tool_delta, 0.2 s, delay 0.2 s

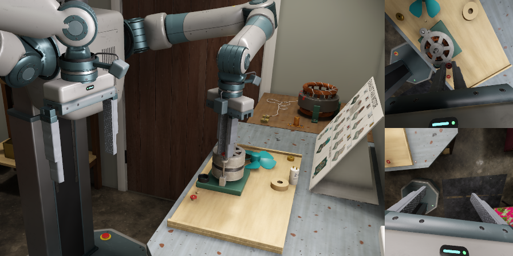R -192 372 701, 0 100 0, -54 0 -84, 128. L 111 496 1019, -1 100 0, 68 1 -73, 17. Base. Camera 635, 1 39 92, 100 -4 0

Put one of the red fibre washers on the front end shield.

R500500500 L500500513500500500494 B500500500
